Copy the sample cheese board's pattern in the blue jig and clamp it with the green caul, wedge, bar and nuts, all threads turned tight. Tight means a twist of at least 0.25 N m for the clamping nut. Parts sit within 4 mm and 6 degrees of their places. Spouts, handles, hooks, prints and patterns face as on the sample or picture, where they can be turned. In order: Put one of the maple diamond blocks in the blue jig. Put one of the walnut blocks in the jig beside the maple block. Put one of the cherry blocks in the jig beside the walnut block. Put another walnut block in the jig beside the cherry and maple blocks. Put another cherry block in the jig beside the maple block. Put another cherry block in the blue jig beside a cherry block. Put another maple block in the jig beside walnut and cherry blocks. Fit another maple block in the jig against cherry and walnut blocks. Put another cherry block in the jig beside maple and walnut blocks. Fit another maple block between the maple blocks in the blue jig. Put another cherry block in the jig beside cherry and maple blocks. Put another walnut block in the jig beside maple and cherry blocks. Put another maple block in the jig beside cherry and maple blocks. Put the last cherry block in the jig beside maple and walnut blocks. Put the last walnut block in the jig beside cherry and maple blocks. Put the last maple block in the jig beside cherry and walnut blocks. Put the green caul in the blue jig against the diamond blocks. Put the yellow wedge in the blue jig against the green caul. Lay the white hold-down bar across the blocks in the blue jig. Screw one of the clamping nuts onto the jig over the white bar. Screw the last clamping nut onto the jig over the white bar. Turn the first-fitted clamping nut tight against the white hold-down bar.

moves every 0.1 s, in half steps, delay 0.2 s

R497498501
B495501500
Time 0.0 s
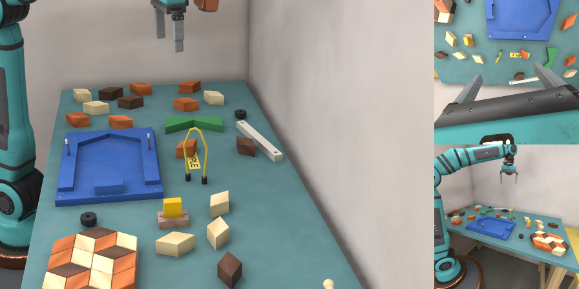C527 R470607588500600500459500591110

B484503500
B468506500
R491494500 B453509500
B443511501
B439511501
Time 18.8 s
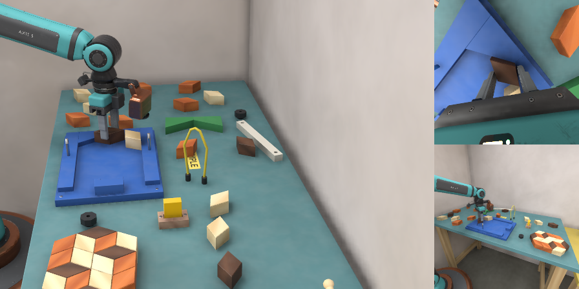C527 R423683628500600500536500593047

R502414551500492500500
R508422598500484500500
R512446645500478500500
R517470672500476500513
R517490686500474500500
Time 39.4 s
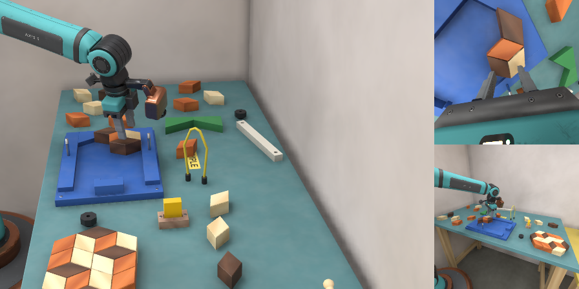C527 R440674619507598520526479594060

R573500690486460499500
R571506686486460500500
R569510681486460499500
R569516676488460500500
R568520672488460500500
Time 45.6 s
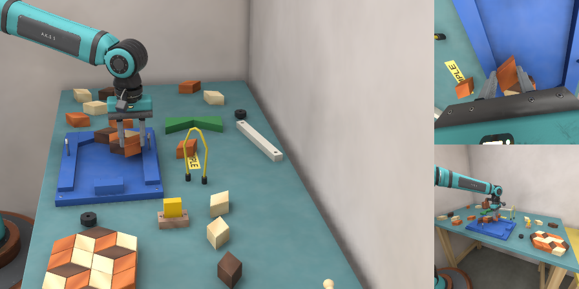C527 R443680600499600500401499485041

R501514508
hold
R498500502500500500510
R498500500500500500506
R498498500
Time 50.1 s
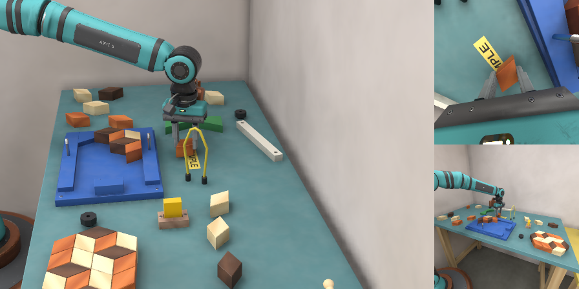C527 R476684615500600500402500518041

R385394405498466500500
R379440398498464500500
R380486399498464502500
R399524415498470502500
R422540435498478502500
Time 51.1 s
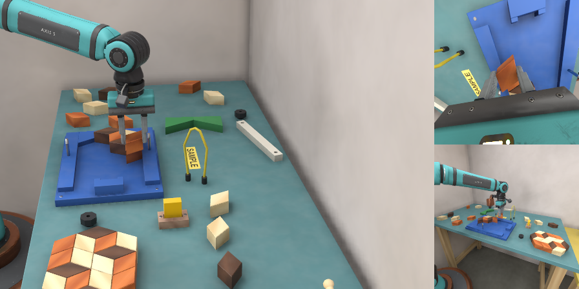C527 R445671588500600500401500486041

hold
hold
hold
R498516502
R498536502
R498552502
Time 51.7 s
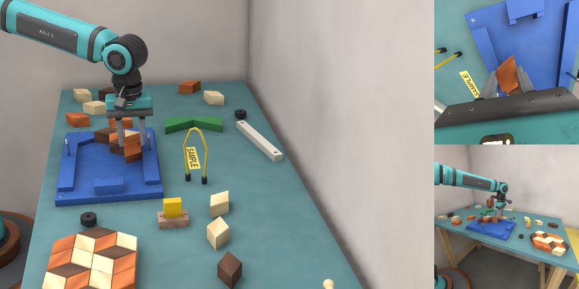C527 R445672588500600500401500485041

R498556502
R501548506
R500538512
R503524510
R501512508
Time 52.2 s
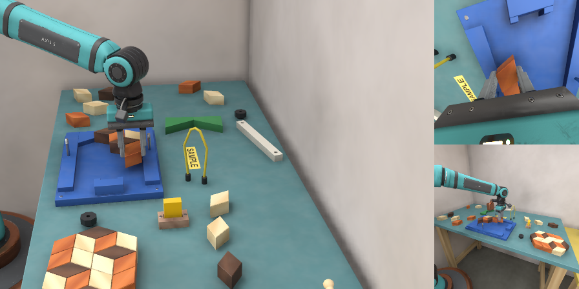C527 R445680588500600500401500485041

R499504504
R498500502500500500510
R498498502498500500506
hold
hold
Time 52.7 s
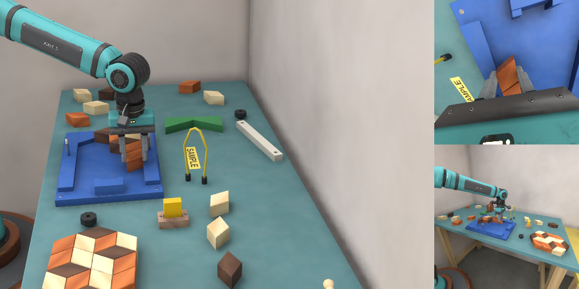C527 R445683589500600500401500485041

hold
hold
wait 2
R498468498
R505440491500502500500
R526414461500512500500
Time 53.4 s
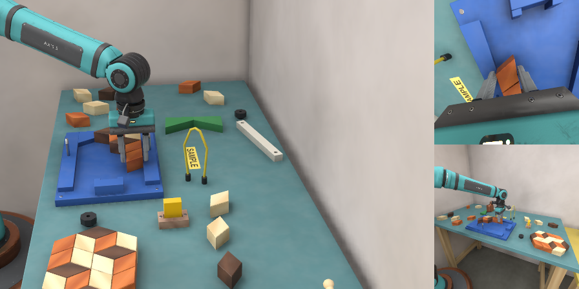C527 R445683590500600499401500485047

R549406430500522500513
R572410399500532500500
R585420380500538500500
R592428369500540500500
R596440363500542500500
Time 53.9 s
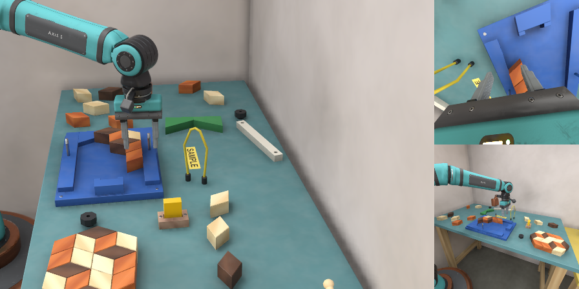C527 R454667577500600500400500499060

R598458360500542500500
R601480356500544498500
R600508357500544498500
R599532359498544498500
R596554364498542501500
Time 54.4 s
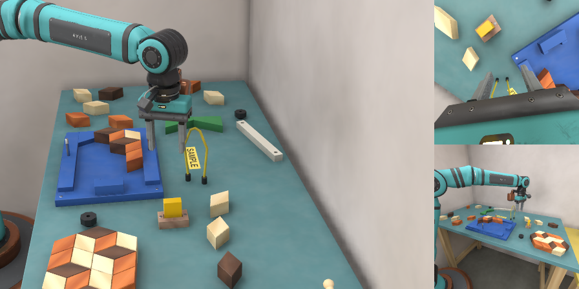C527 R471660554500600500403500523060

R593570368498540501500
R587576377499538498500
R578576387499534498500
R563564409499528498500
R547548431499522498500
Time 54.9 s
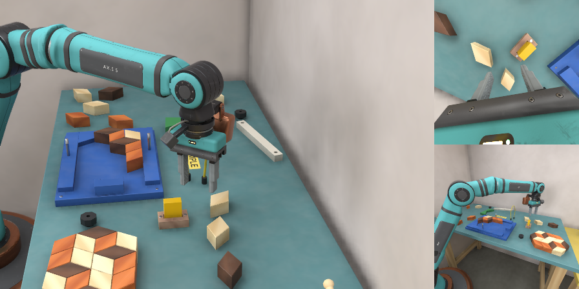C527 R489671529500600500412499548060

R530530455499514498500
R517516472499510498500
hold
hold
hold
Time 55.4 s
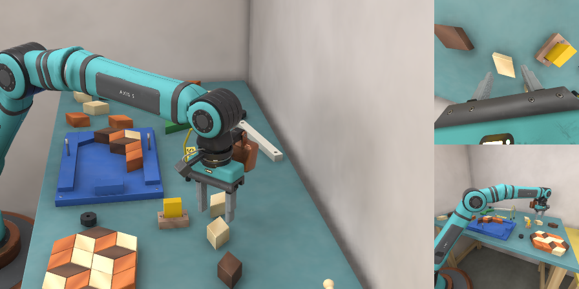C527 R497679517500600500419500559060

hold
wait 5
R498516501
R500536503
R500550503
R497550502
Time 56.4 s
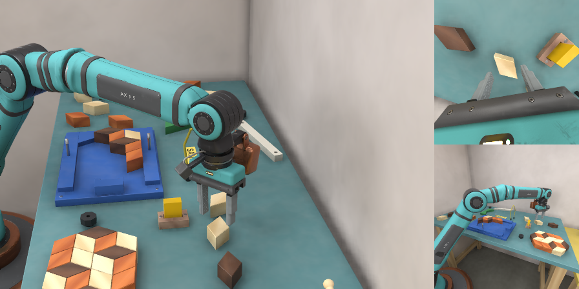C527 R498680517501600500420500560060

R497534502
hold
hold
R498498501500500500470
hold
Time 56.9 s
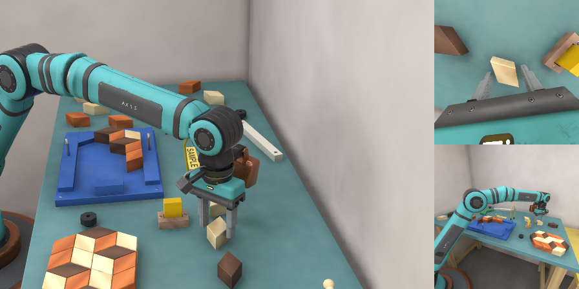C527 R498688517500600500420500560060

hold
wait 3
R490470507500496500500
R482442519500494500500
R459410545500486500500
R438392575500480500500
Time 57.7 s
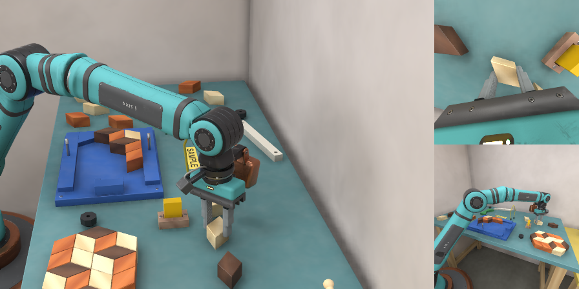C527 R498688517500600500420500559041

R417392597500474500500
R406398612500472500500
R398416621500468500500
R393434629500466500500
R388454633501464502500
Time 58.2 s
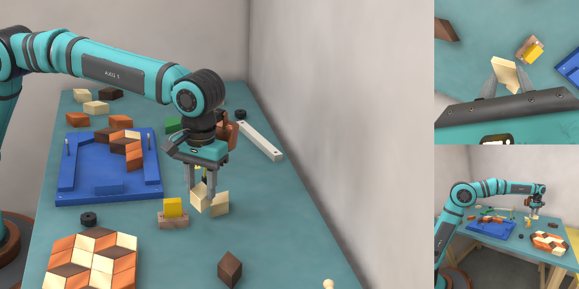C527 R487670530500600500413500549041

R384470636501464502500
R383488639501464502500
R383500639500464500500
R384512638500464500500
R385520638502462500500
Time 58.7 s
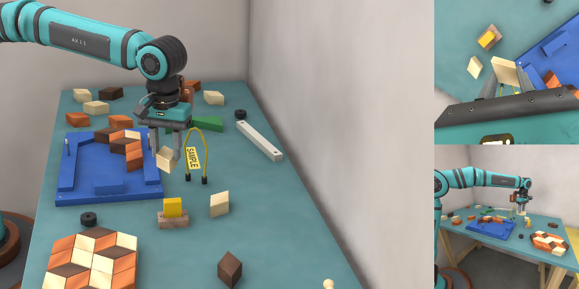C527 R467662554500600499404500528041

R385526638502462500500
R386530637502464500500
R389530630502466500500
R396528622500468502500
R415524599502472502500
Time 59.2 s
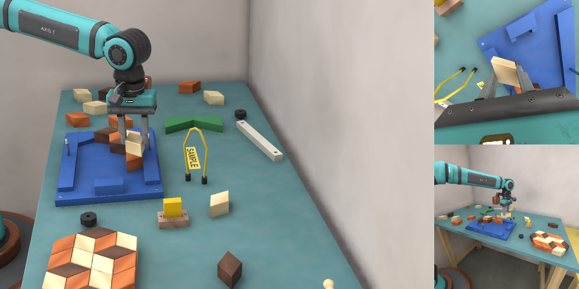C527 R446666580500600499400501503041

R434518577500480502500
R457510550502486500500
R474504531
R486500516
hold
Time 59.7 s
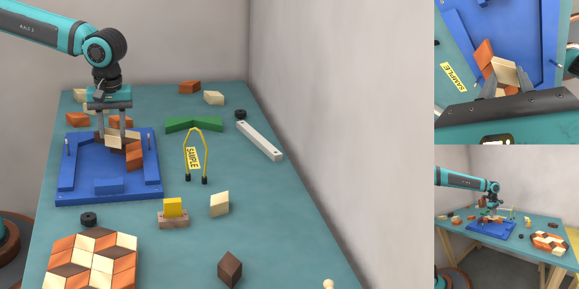C527 R430671599500600499401500486041

hold
hold
R498526500
R498554500498500500500
R498570500
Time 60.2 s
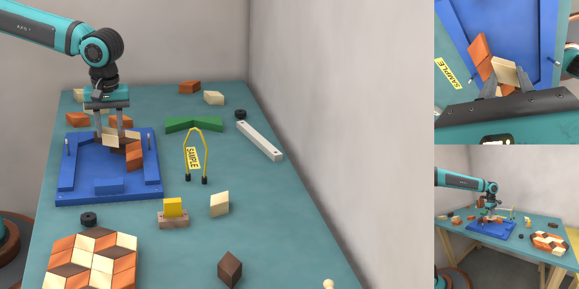C527 R429671601500600500401500485041

R498564502
R496544501
R496526501
hold
R498502500500500500510
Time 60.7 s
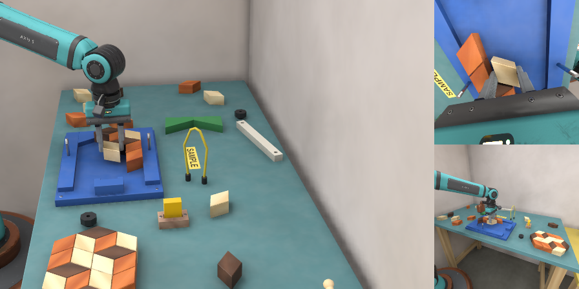C527 R429682601500600499401500485041

R498500500500500500506
hold
hold
R498494502501500496500
R498488502502500486500
R498482502504500472500
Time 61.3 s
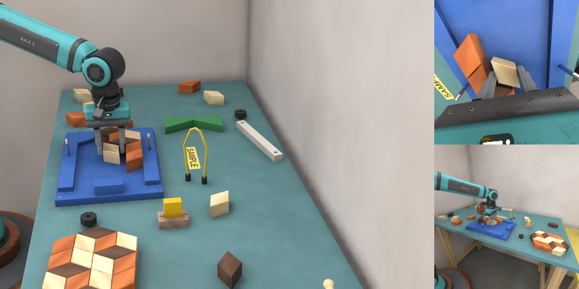C527 R429684600500600500401500485047

R496478501506500460500
R498478502507500457500
R506484503505500466500
R516490504
R523496506
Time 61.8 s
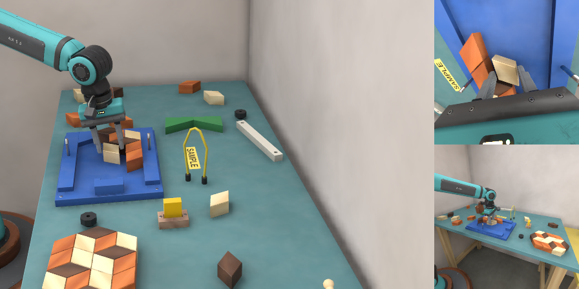C527 R428681601516599502402516485047

R525498506
hold
R510496504
hold
hold
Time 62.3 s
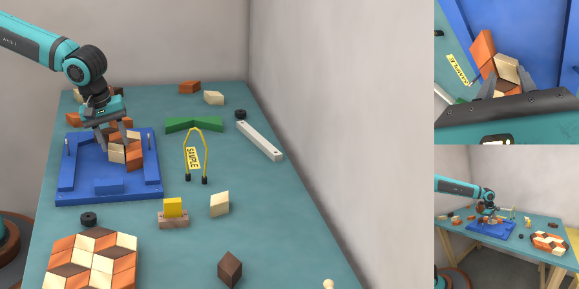C527 R432680601524597504404524485047

R498498500
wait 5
R496498499
hold
hold
R485478516500506500500
R474458536502514502500
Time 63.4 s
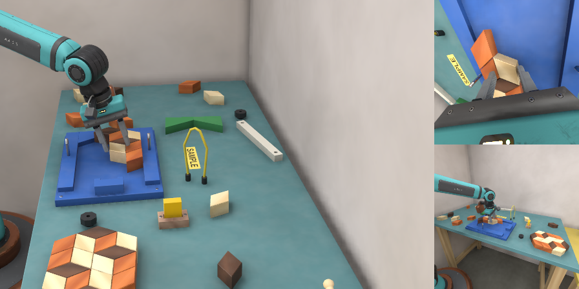C527 R433680601524597504404525485047

R458450581505532507500
R448456622511548511513
R443472653513562513500
R440482668512568514500
R438492674511570515500
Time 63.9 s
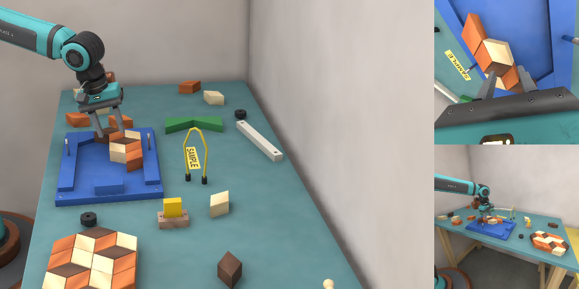C527 R427674613521598503402521501057

R438500677511570517500
R437506678510570516500
R439512678510572516500
R438516678507572515500
R438520677506572515500
